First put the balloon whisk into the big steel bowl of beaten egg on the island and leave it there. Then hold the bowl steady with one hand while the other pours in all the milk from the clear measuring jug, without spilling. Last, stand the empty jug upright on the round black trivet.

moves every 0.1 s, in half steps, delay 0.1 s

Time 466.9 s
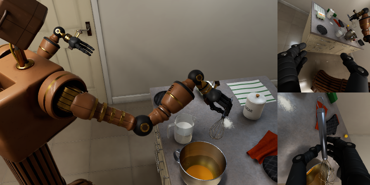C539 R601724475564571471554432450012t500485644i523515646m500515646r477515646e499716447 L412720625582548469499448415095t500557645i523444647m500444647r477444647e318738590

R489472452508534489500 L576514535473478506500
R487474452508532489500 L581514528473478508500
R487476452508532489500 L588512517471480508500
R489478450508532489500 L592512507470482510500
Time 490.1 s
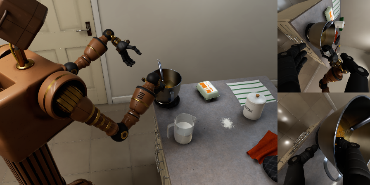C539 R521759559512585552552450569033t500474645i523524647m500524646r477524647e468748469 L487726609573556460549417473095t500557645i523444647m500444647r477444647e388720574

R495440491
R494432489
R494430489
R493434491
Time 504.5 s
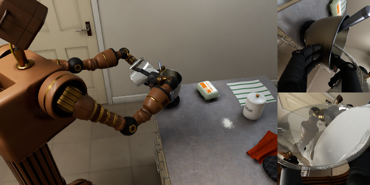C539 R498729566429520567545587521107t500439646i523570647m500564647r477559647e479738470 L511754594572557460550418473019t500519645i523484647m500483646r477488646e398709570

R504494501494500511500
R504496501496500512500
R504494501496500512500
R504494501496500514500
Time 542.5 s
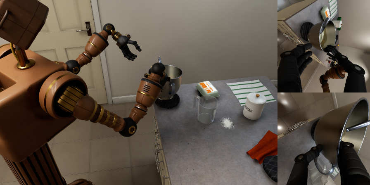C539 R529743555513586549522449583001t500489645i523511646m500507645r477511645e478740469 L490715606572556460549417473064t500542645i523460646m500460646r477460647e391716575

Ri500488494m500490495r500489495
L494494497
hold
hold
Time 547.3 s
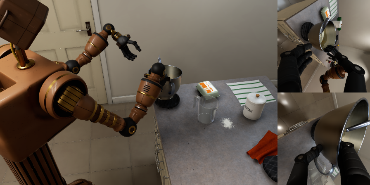C539 R528743555513586549522449583001t500489645i523511645m500507645r477511645e478740469 L489715606572556460549417473064t500542645i523460646m500460646r477460647e390716574

hold
hold
R497486495
hold
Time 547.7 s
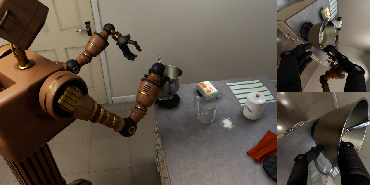C539 R529744555513586549522449583001t500489645i523511645m500507645r477511645e478740469 L490715606572556460549417473064t500542645i523460646m500460646r477460647e391716575

hold
R494486497 L492496497
hold
hold
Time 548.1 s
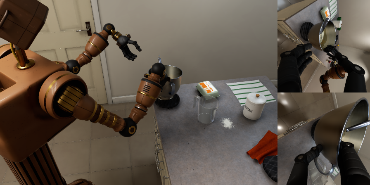C539 R529743555513586549522449583001t500489645i523511645m500507645r477511645e478740469 L490715606572556460549417473064t500542645i523460646m500460646r477460647e390716574

hold
hold
hold
hold
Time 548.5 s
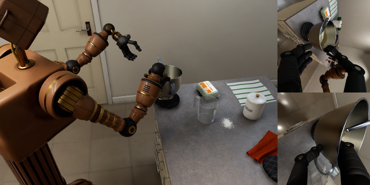C539 R529743555513586549522449583001t500489645i523511645m500507645r477511645e478740469 L490715606572556460549417473064t500542645i523460646m500460646r477460647e390716575

hold
hold
hold
R495486493513502496500
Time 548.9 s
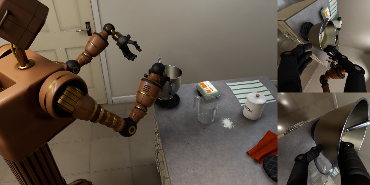C539 R529743555513586549522449583001t500489645i523511645m500507645r477511645e478740469 L489715606572556460549417473064t500542645i523460646m500460646r477460647e390716575

R495484489513504496500
R495480481511506495500
R494478473511508495500
R493478463512512498500
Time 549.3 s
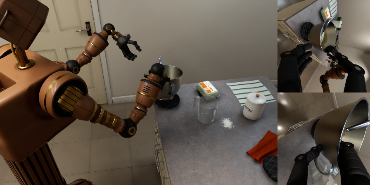C539 R528742553515586549525449582001t500489645i523511645m500507645r477511645e478741466 L490715607572556460549417473064t500542645i523460646m500460646r477460647e390716575

R492478454512516498500 L495494495
R494474447511520495500
R494474445511522495500
R494474441511526495500
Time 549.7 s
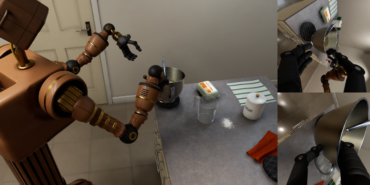C539 R528740542521586547536449578001t500489645i523511645m500507645r477511645e481739453 L490714606572556460549417473064t500542645i523460646m500460646r477460647e391716575

R495474435511528495500
R498474431511530495500
R500476429511532495500
R504476432509534495500
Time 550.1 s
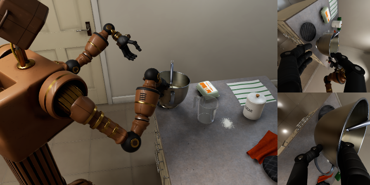C539 R529737528530586542552449568001t500489645i523511645m500508645r477511645e485731433 L490715607572556460549417473064t500542645i523460646m500460646r477460647e390716575

R508476434509536495500 L495496495
R511478441509536493500
R512478447507536493500
R513478451507538493500
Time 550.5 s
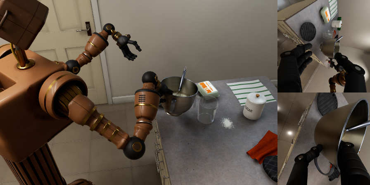C539 R531735514539586532570449551001t500489645i523511645m500508645r477511645e490716417 L490715606572556460549417473064t500542645i523460646m500460646r477460647e391716575

R515478456507538491500
R518478458505536491500
R520478460505536491500i500489496m500489495
R520480462505538491500
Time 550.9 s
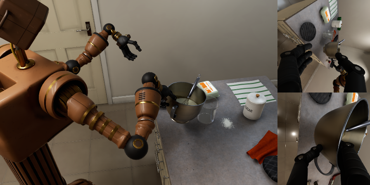C539 R536733503545587521582450529001t500489645i523511645m500508645r477511645e492703409 L490715606572556460549417473064t500542645i523460646m500460646r477460647e391716575

R519482464503536490500
R521484465503536490500
R522484463501538490500
R520484462499536490500
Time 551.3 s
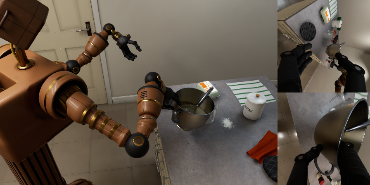C539 R542732494548587508587452505001t500489645i523511645m500507645r477511645e493701409 L490715606572556460549417473064t500542645i523460646m500460646r477460647e391716575

R520486462501536490500
R518488458500536488500
R517490456497536490500
R517492456499536490500 L494496499
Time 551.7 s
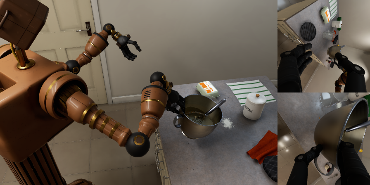C539 R547733485547588494586453481001t500489645i523511646m500507645r477511645e493701410 L489715606572556460550417473064t500542645i523460646m500460646r477460647e390716574

R517496452497538490500 L496498499
R516500448492538487500
R512502445492536489500
R510504443495534489500
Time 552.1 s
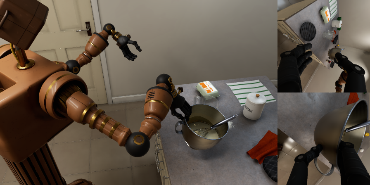C539 R553735474543588480577452457001t500489645i523511646m500507645r477511645e493699408 L490715606572556460549417473064t500542645i523460646m500460646r477460647e391716574

R507506440495534489500 L490496501
R505510440495534491500
R505514440493532493500 L494496501
R504516442493528493500
